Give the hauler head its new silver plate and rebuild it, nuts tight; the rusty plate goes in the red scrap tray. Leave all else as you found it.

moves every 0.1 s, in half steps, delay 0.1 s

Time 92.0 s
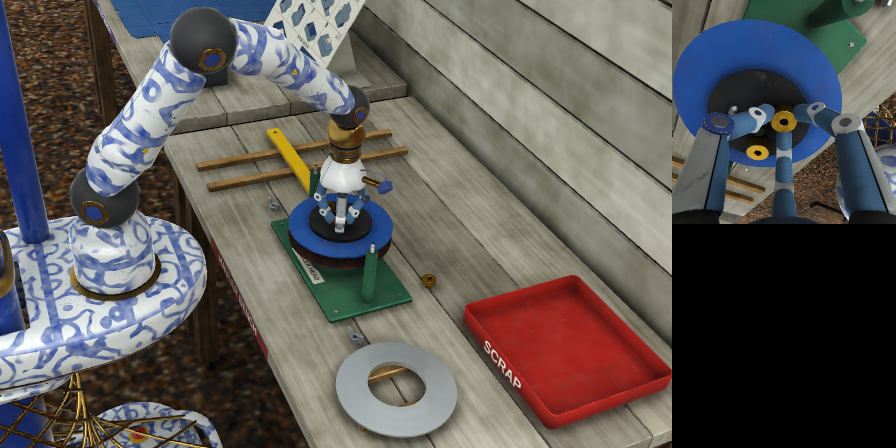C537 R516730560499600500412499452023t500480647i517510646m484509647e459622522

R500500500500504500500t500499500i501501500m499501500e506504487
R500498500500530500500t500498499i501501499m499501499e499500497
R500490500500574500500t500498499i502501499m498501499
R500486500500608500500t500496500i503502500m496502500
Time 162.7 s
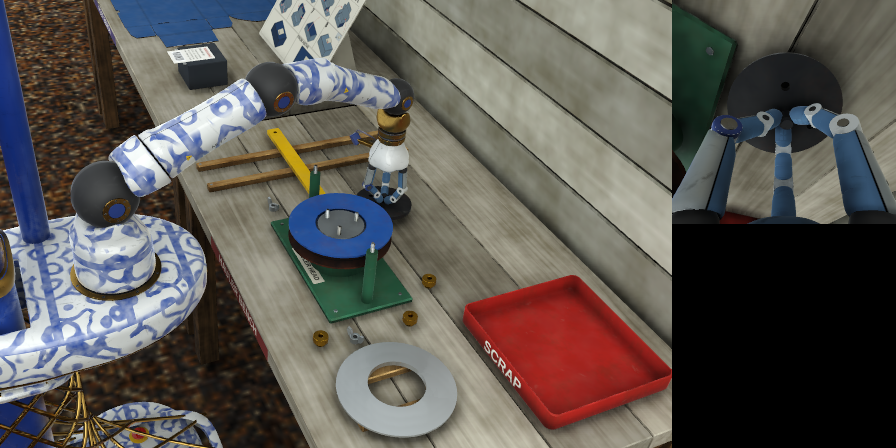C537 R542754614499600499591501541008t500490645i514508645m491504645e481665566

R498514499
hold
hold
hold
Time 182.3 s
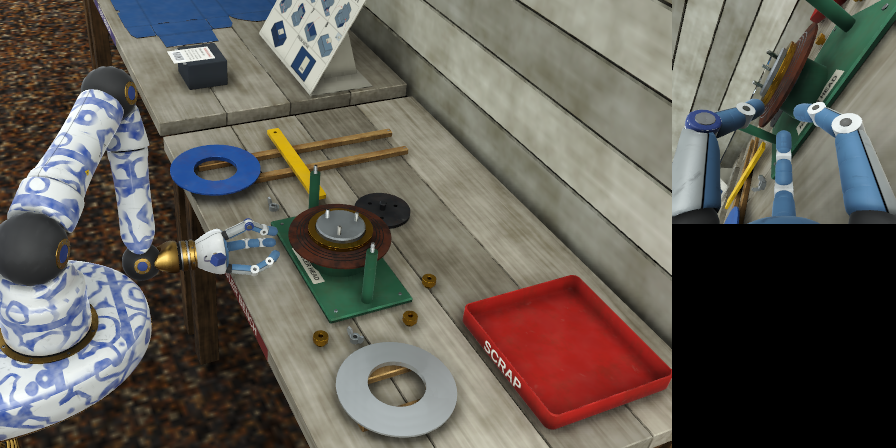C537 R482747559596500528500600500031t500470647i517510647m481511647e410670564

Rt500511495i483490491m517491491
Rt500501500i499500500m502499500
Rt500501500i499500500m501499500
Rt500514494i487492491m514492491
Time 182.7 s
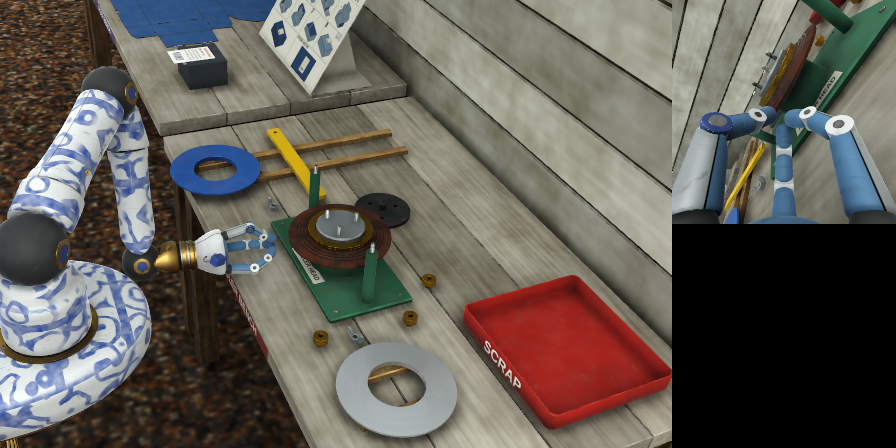C537 R482747559596500527500600500008t500483644i508504643m492505643e410670564

R508500502t500501501i504502502m496502502
R522498506t500504498i494497497m506497497
R531498510t500494504i508506505m492506504
R533500509
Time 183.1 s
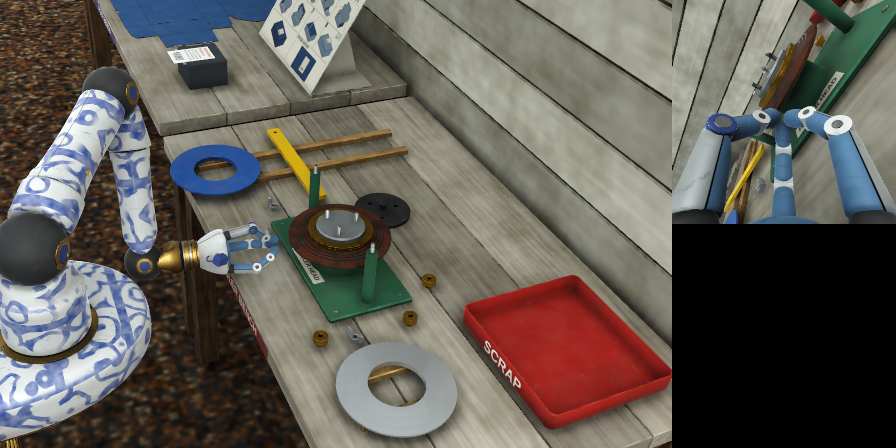C537 R485747560596500527500600500003t500487643i507504643m493504643e412670564

R533500509
R533498509i503502501
R533498509
R532496508
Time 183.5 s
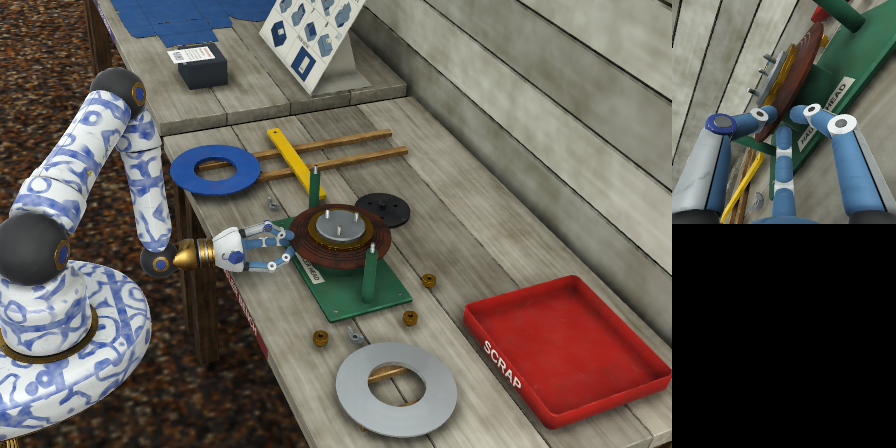C537 R491747561596500527500600500017t500483646i514508647m486508646e414670563

R523496506
R512498503
R502494501498500504500
R498484499498500510500
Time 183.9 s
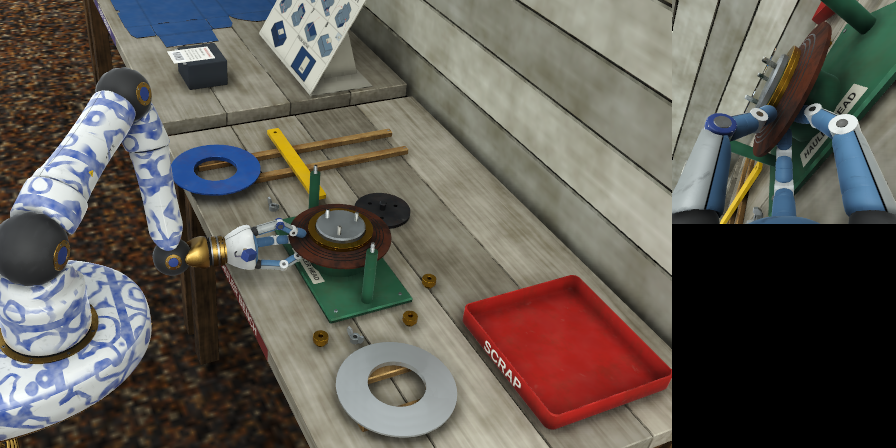C537 R496746563596500527500600500018t500483647i515508647m486508646e417669563

R496476498496500514500
R496472498495500515500
R496470498497500516500
R496470498498500514500i499494499m501494499
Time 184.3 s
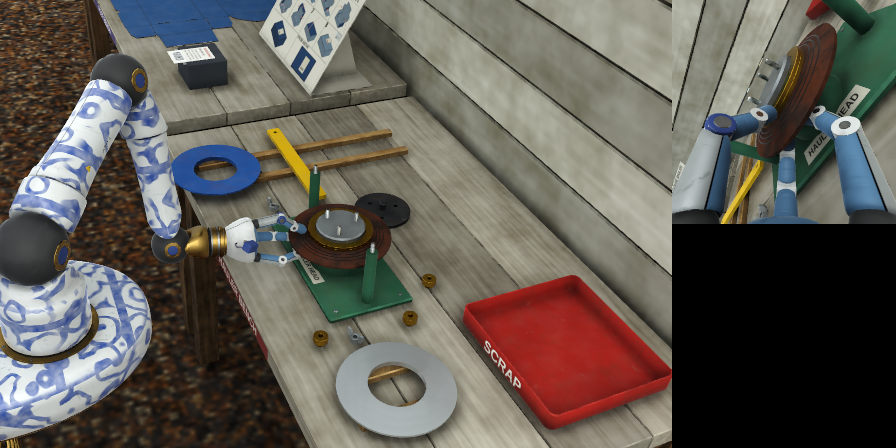C537 R496743563596509527491600497023t500483647i515515648m485515647e416659559

R496470498496500514500i498493498m501493499
R495470497496500514500i498492498m502492498
R495474497498500510500m503491498
Ri497490497m503490497
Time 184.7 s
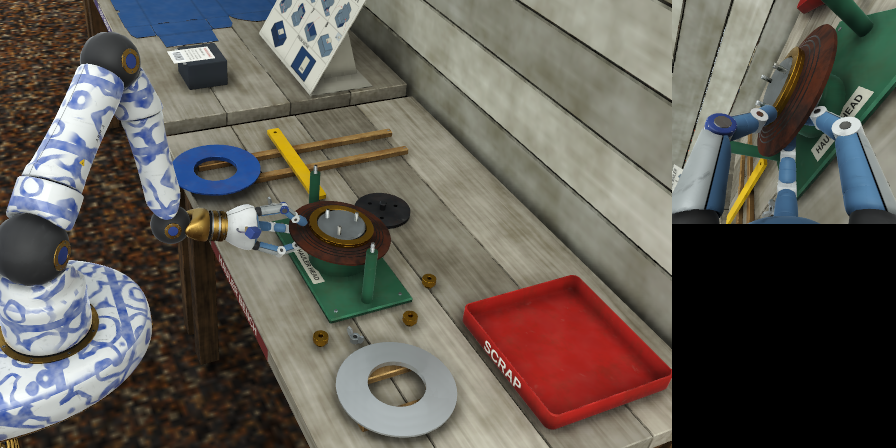C537 R495738563594520527480598494024t500483647i515515648m485515648e415647552

Ri497489497m503489497
R498496499500500500500i497489497m503488497
Ri497488496m503488497
Ri498488496m503488496
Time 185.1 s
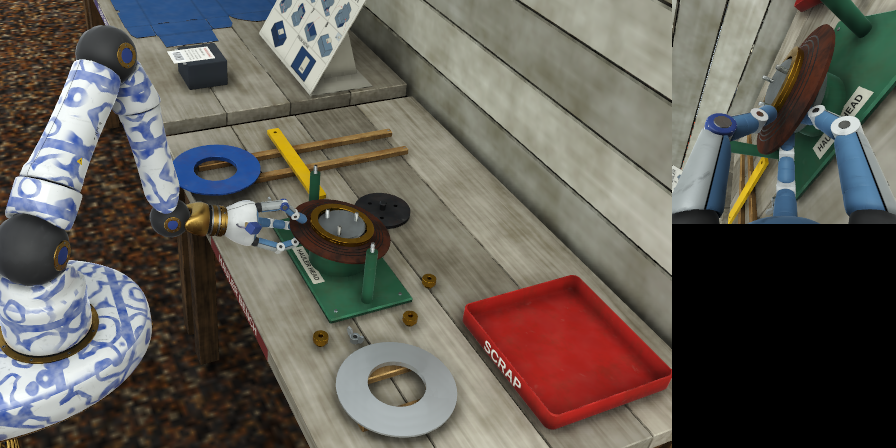C537 R495737563594523527478597494022t500483647i515513648m485512648e415644550

Ri498488496m503488496
hold
hold
R508498502
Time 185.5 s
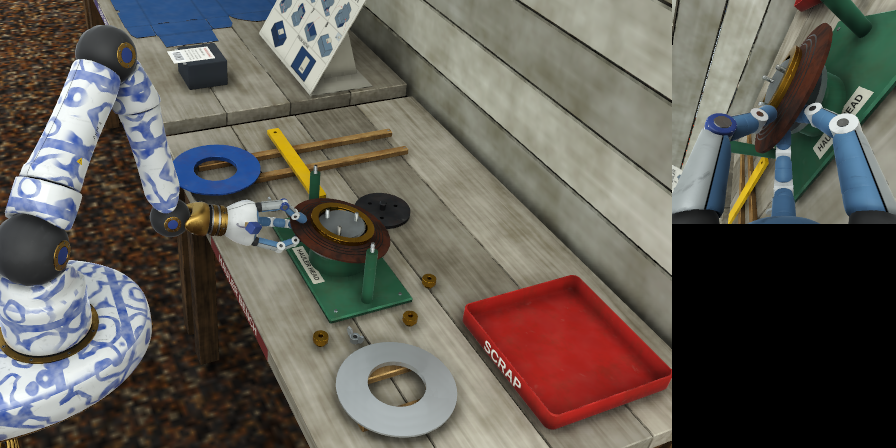C537 R495737563594523527478597494018t500483647i515508646m485507647e415644550

R516500503i497492497
R522500506m502493497
R525502507i498493499m501494498
R525502507i499494499
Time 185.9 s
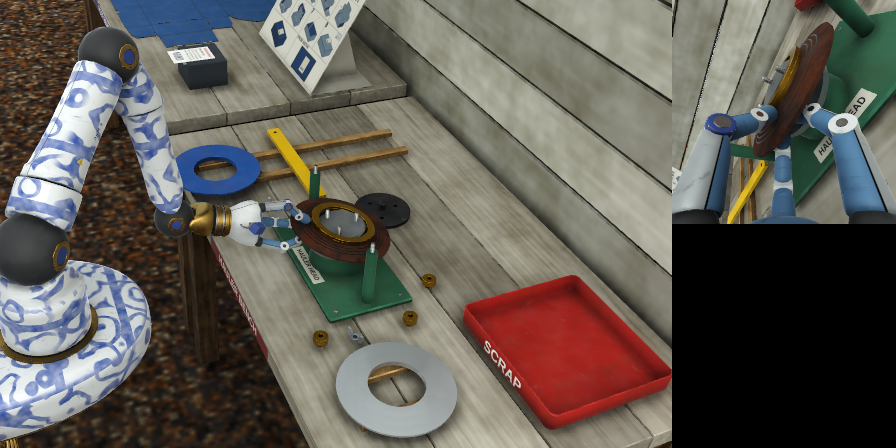C537 R497738563594523527478597494015t500483647i513506645m487506645e416645550

R523500506m500495500
R518500504i500495500m499496500
Rt500501500i501495500m499496500
Ri501496500m499496500
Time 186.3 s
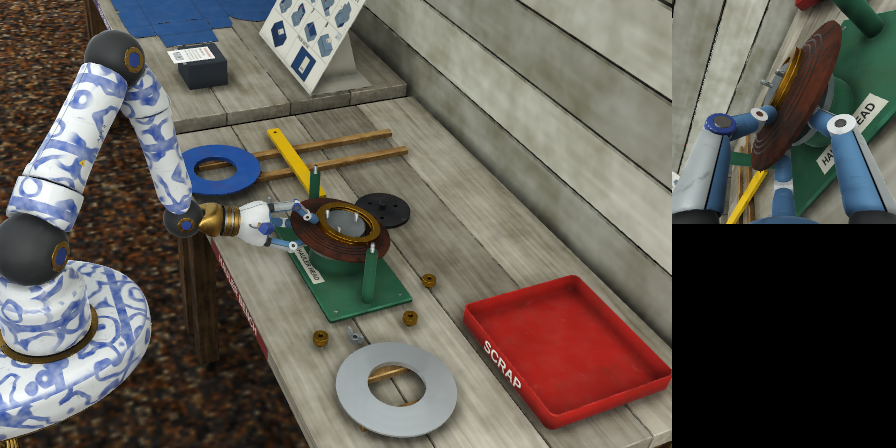C537 R501738564594522527478597494015t500483647i513506646m487506646e418646551

Ri502496499
R503498499m498497500
R486502496502500496500i502496500
R471510491502500490500i502496500
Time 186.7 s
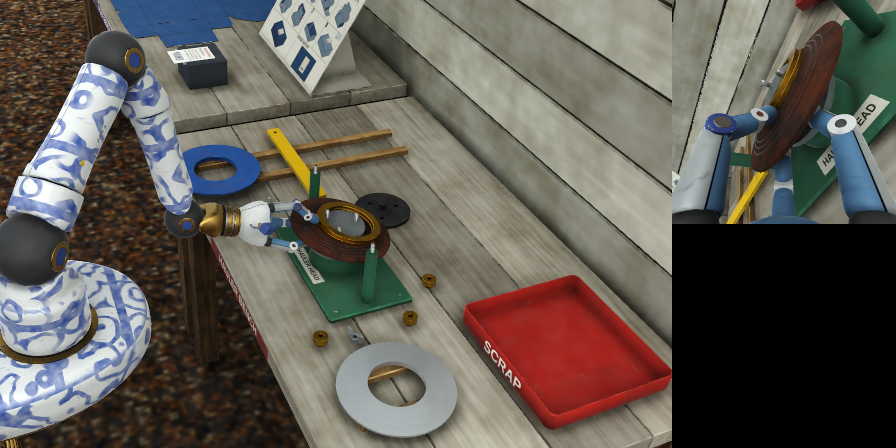C537 R501738564594522527479598494016t500483647i513507646m486507646e418647551

R468522492504500482500i502496500
R473532492506500477500m500496499
R475536493507500475500m501496499
R470530493506500478500i499495498
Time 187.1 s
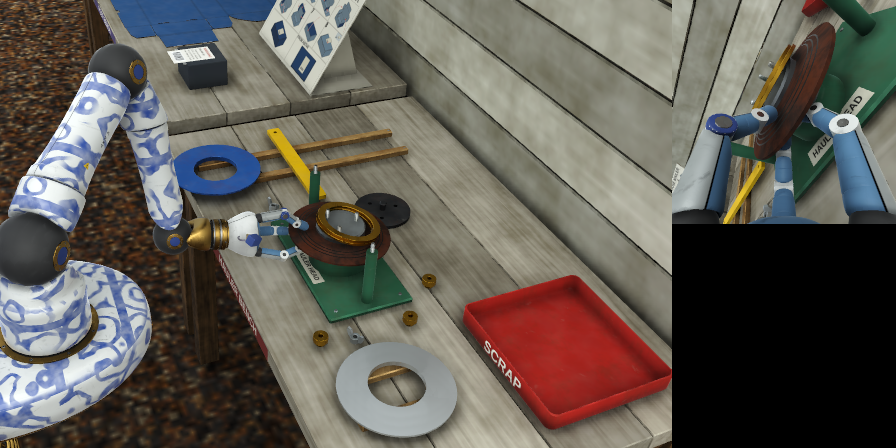C537 R496743563596511527490599497020t500483647i517509648m484509647e417658558

R463516490504500486500i498494498m502495498
R461506489
R476502491i498498499m502498499
Ri499501500m501502501
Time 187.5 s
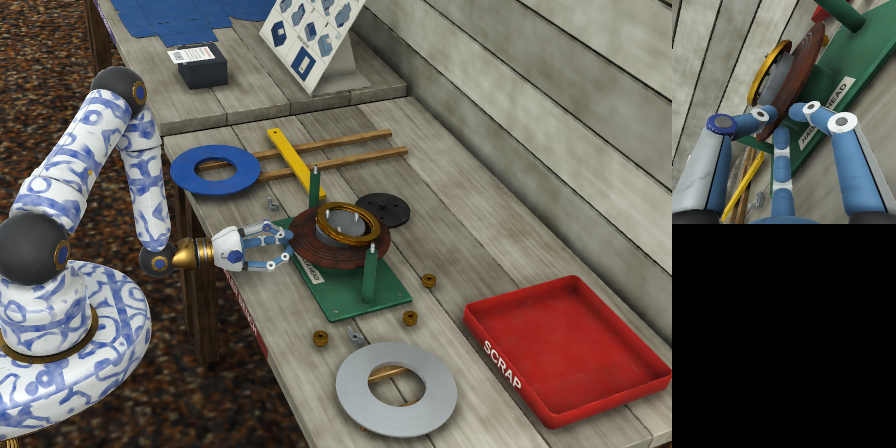C537 R489747561596500527500600500017t500483647i516505646m485505646e414669563

Ri499504501m500503501
R500500500i500504501m500503501
R494496499502502501500t500498500i502504500m498503500
R470476497513514506500t500492500i507505500m493505500
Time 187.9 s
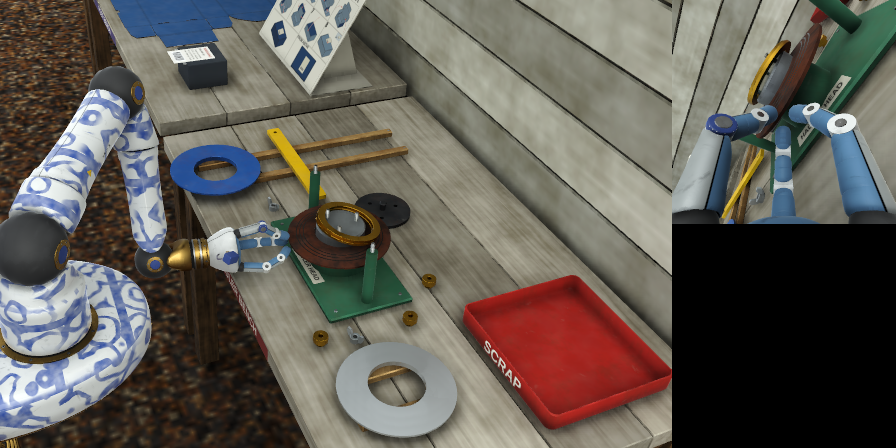C537 R488747560596500527500600500016t500483647i514507647m486507647e414669563

R452452495528530511500t500487500i512507500m488507500
R459432503544546514500t500484500i515509500m485509500
R482420511557558515500t500483500i516509500m484509500
R497420516562562518500t500482500i516509500m484509500
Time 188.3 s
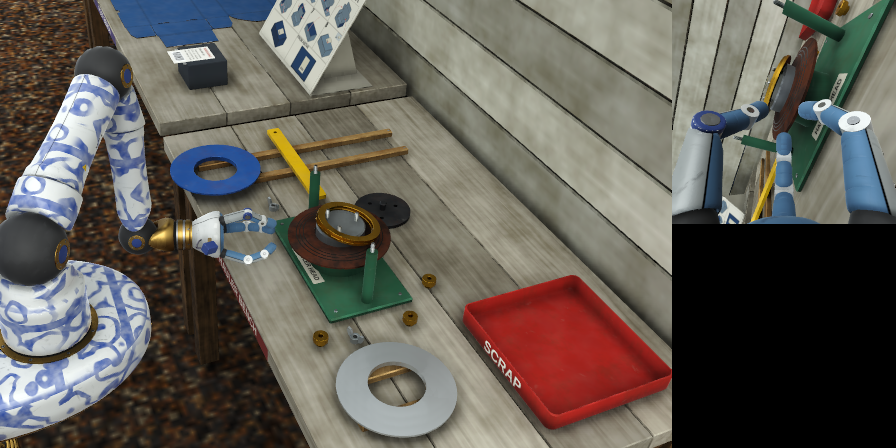C537 R480738560600503509496598519042t500470647i525514646m475514647e410655558

R505424518563564520500t500482500i516509500m484509500
R513436519560562523500t500482500i516509500m484509500
R519444520557560524500t500483500i516509500m484510500
R525452518557558524500t500483500i516509500m484510500
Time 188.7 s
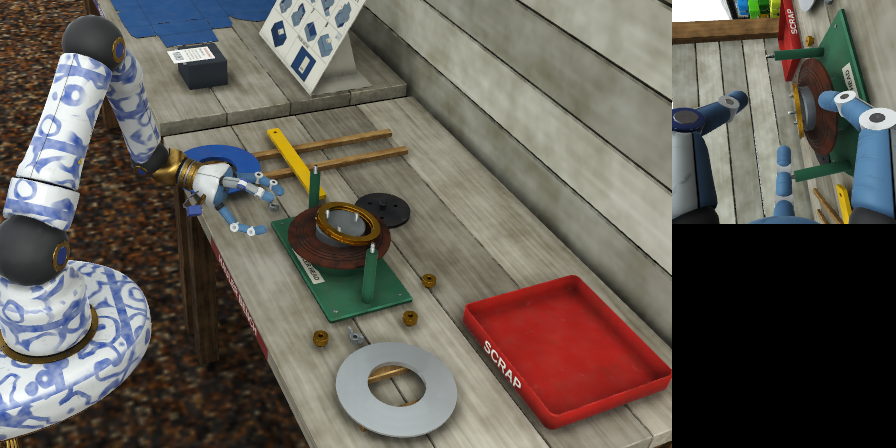C537 R481723562592522469501579561087t500447647i544525647m456525647e412637545

R530460516559558525500t500483500i516509500m484509500
R535468514562558524500t500485500i516509500m484509500
R543476511564558523500t500487499i512507499m488506499
R553484509568560520500
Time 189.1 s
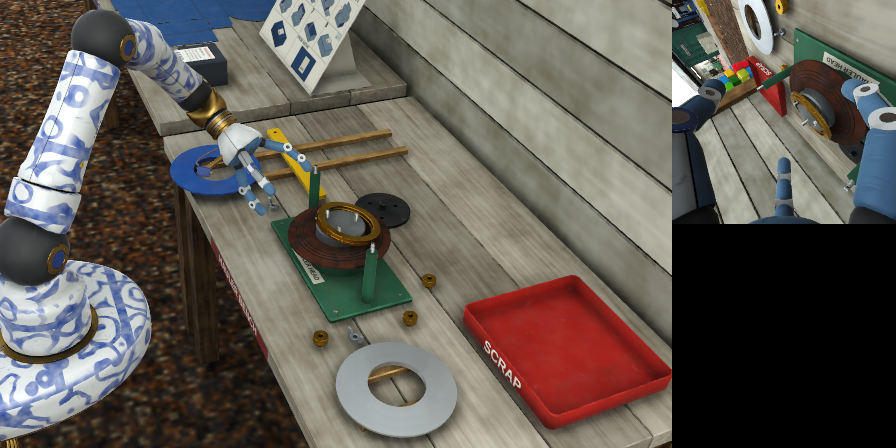C537 R486716565567555450522549584134t500425647i565537647m435538647e420632536

R563494507569562518500m498501500
R573506505568562520500
R580516504567562522500
R585522502563562525500
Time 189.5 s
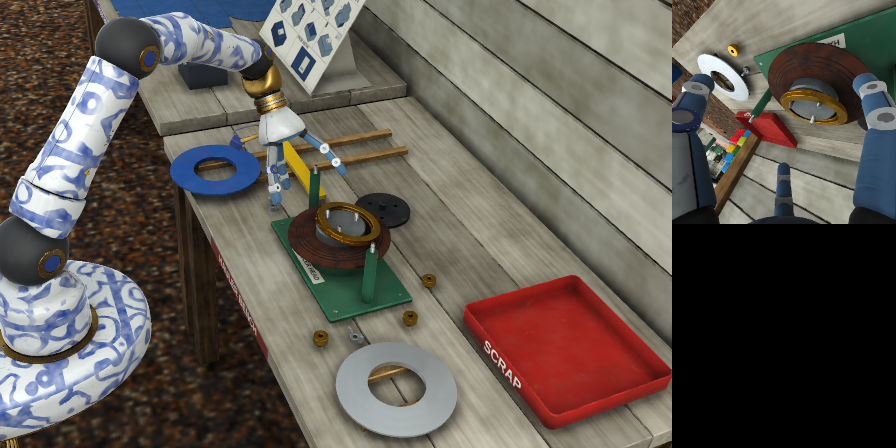C537 R498715567536586463556512582142t500418646i571541646m429541647e432632529

R584526499557560528500
R573524498547552528500
R558520498535542525500
R531514499519524515500
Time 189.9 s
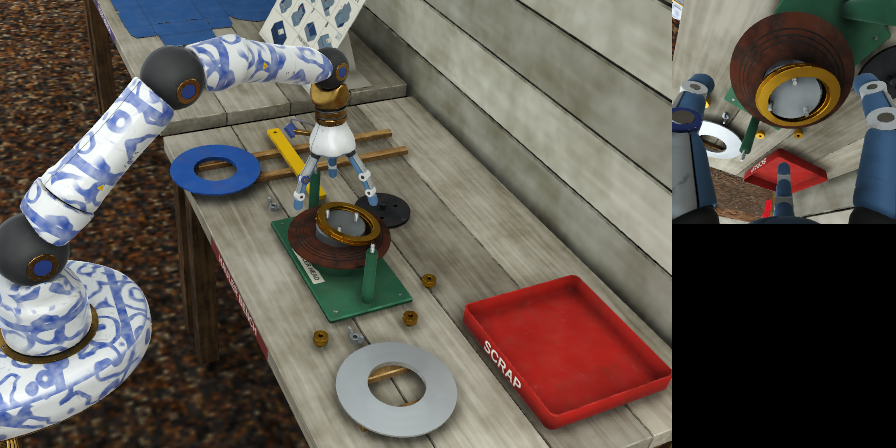C537 R514719569507599492586498552142t500418646i571541646m429541647e449640522

hold
hold
hold
R500500500500500500500
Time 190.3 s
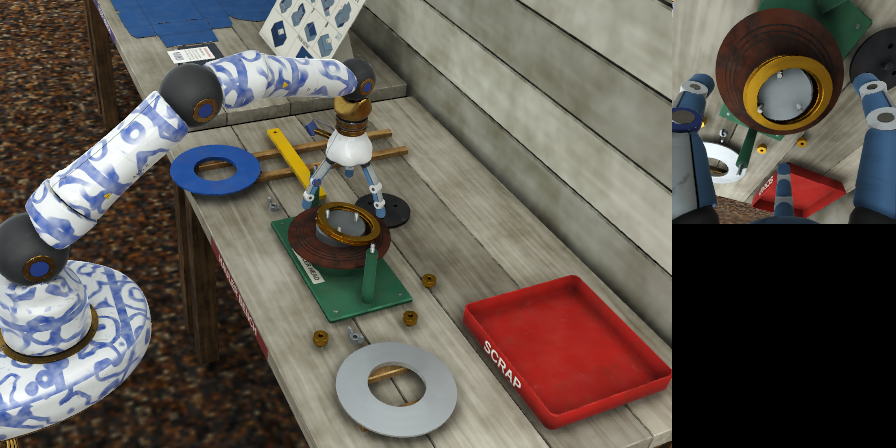C537 R518721569500600500591500542142t500418646i571541646m429541647e454644521

R498500499
R504512502497504507500
R514532504493512519500
R523548508490520526500
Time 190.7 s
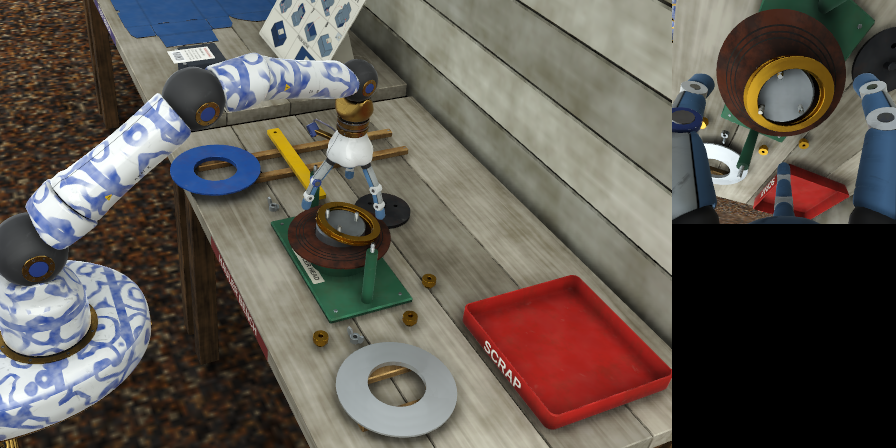C537 R518723569496600498592504540142t500418646i571541646m429541647e455646521

R519556507490520526500
R507558503493514521500
R498552499495508511500
R495542497
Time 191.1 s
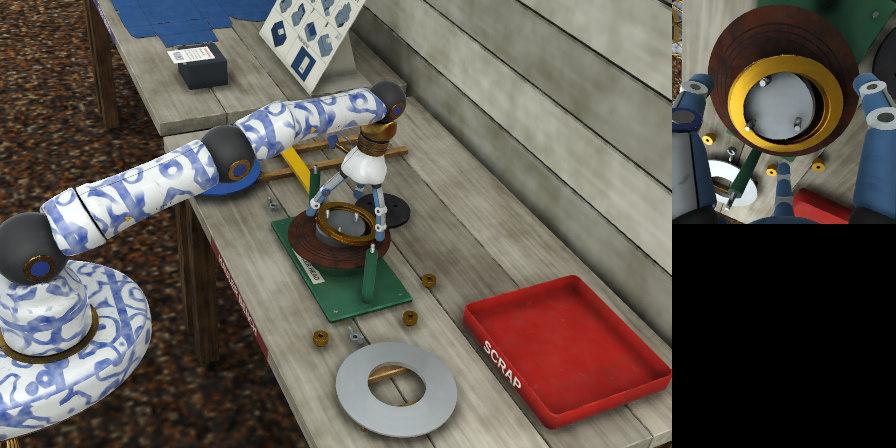C537 R521734570479598494593522528142t500418646i571541646m429541647e466675529

R494526495499500502500
hold
hold
hold
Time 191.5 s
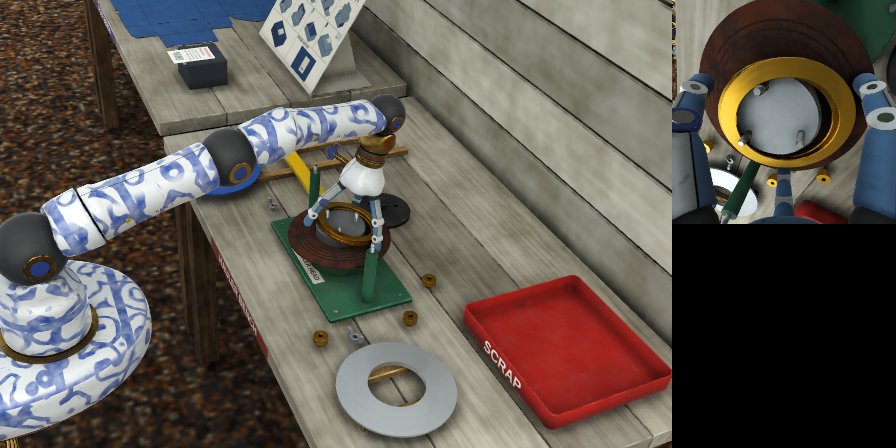C537 R520739570478597494593523527142t500418646i571541646m429541647e466677528

hold
Rt500506500i495497500m505498499
Rm505498499
Rt500505500i495498500m504498500
Rt500504500i496498500m504497500
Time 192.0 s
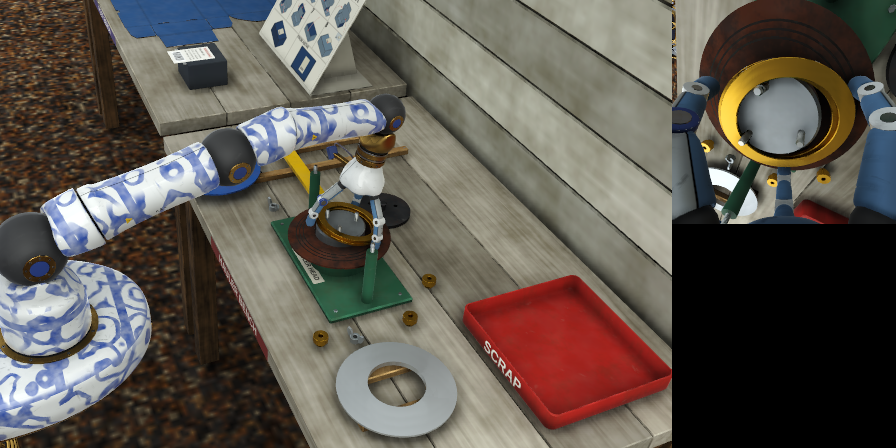C537 R520739570478597494593523527137t500423646i566538647m434539646e466677528

Ri495498500m505497500
R500500500t500503500i499500500
Rt500503500i501501500m500500501
Rt500499501i498499501m503498501
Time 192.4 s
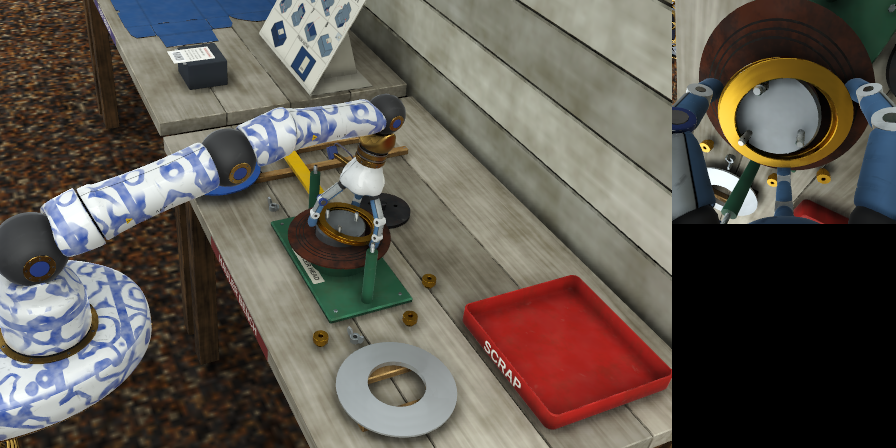C537 R520739570478597493593523527132t500427647i564537647m435537646e466677528

Rt500505502i489493503m512493503
Rt500513503i480488503m520488503
Rt500517502i475486502m526486502
hold
Ri478489502m524486502
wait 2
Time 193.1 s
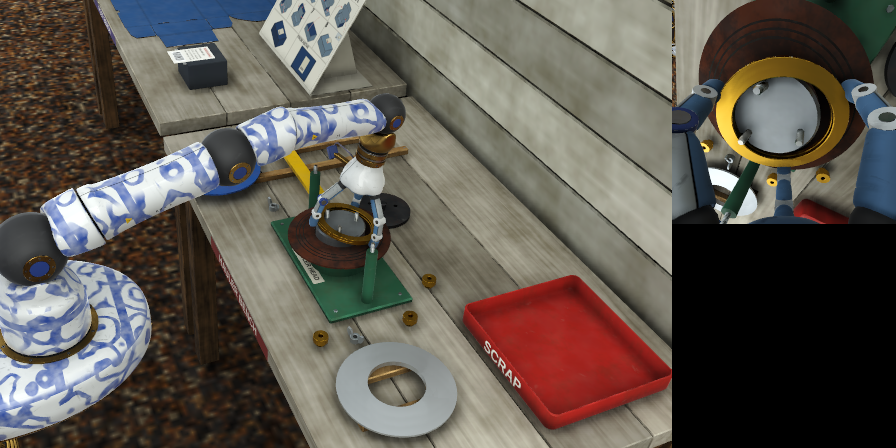C537 R520738570478597494593523527126t500428647i561534647m438536647e466677528

Rt500516502
hold
R497492501500500496500
R496478500503500488500
R491452496506500478500
R486424492509500471500i478490502m523485502
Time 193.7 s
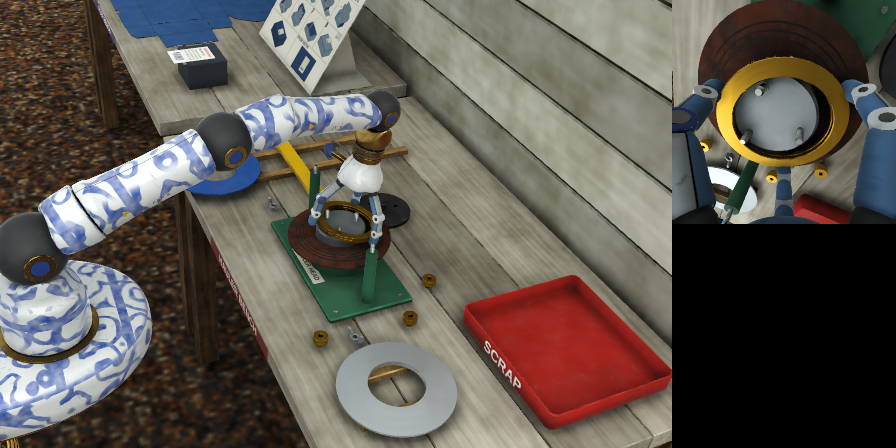C537 R520735570486599496595514528126t500428647i560534647m438536647e462661526

R471410502508494473500
R450414519505484485500
R432438543503480495500
R418468564501478498500
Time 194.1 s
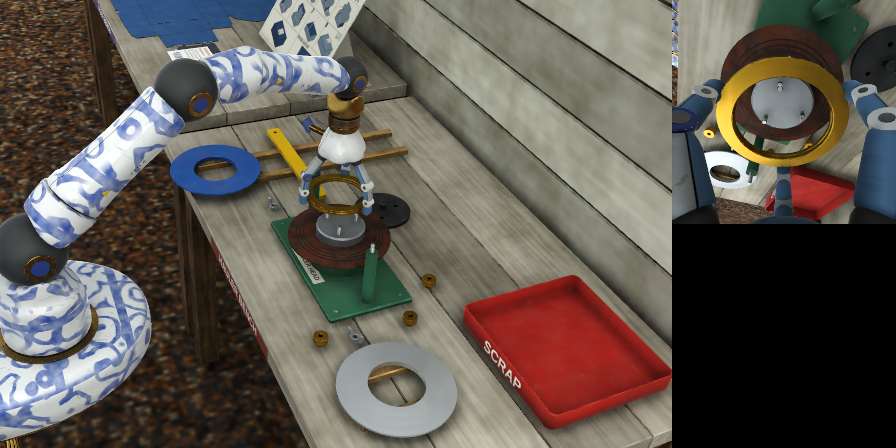C537 R512720572500600500594500535126t500428647i560535648m437535647e452643522

R409488575500478500500
R406496580499478502500
R406496580499478502500
R407498578499478502500
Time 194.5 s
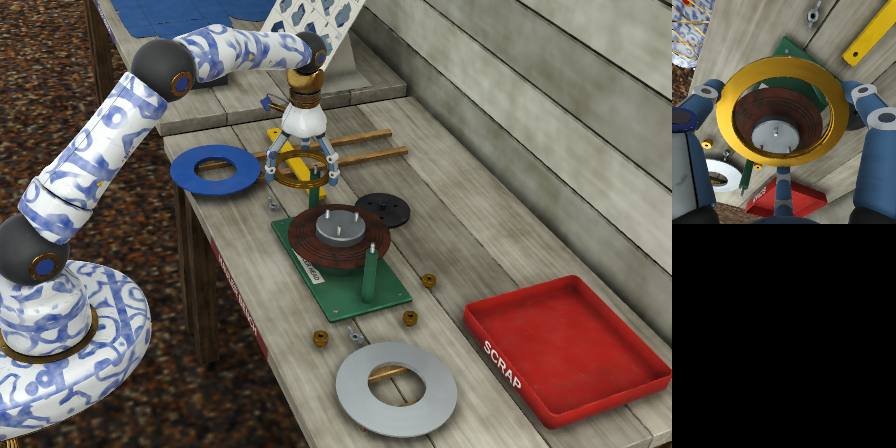C537 R493718588500600500587500550126t500428647i560535648m437535647e443638526

R405496577500478500500
R407496578502478501500
R406498580502478501500
R406498580500478500500
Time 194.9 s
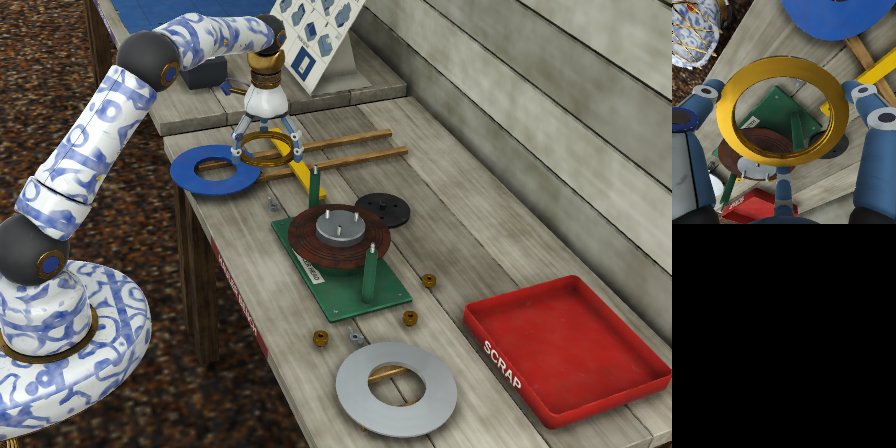C537 R474717605500600500578500563126t500428647i560535648m437535647e436638534

R408504576500478500500
R411518574501478503500
R430544561502478501500t499516502m523484502
R457576535502480501500
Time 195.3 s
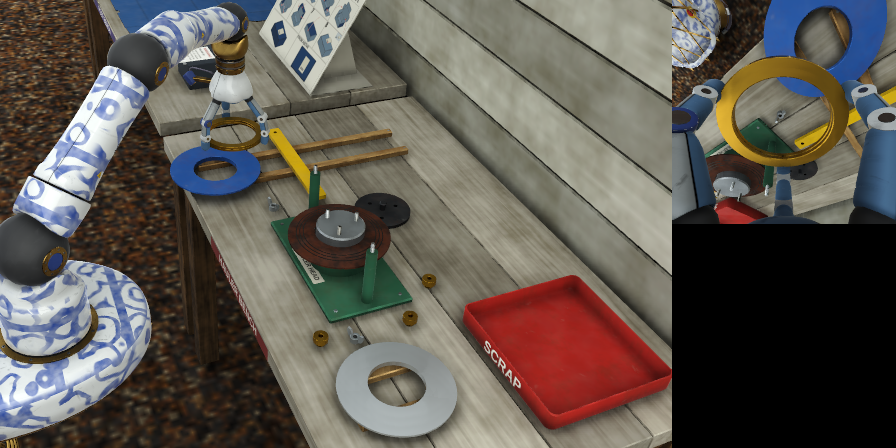C537 R454721621500600499566501575126t500428647i560535648m437535647e429644544

R483586514502486501500
R497574503500490500500
R500548500500494500500
R499520497
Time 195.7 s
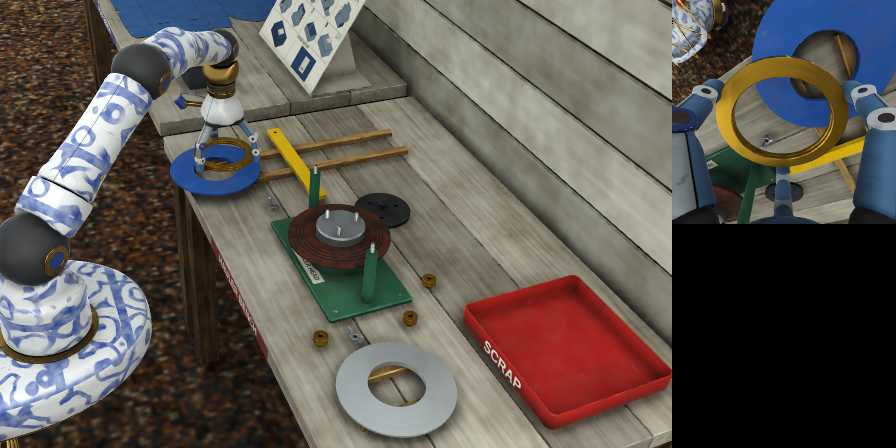C537 R451737624500600499558501581126t500428647i560535648m437535647e429651549

hold
R501494498t499516502i480489501m524485502
hold
hold
hold
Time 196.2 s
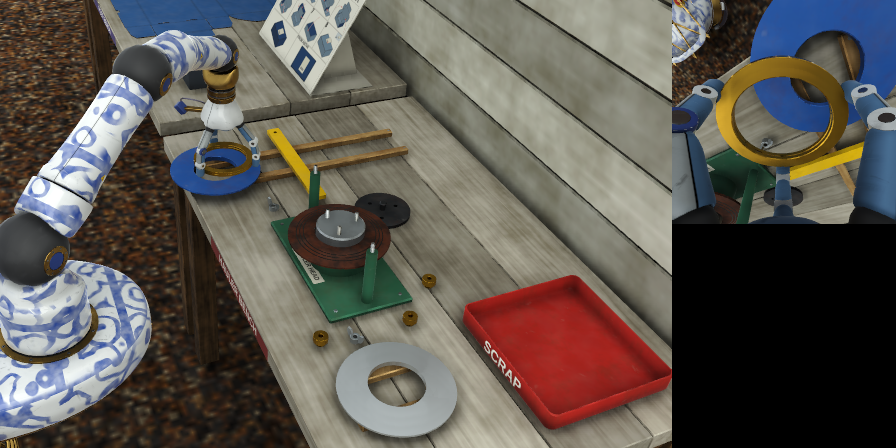C537 R451739624499600499558501581126t500428647i560534647m437535647e429652550

R501494498
hold
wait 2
R499530502t499516502
R497560503t499516502
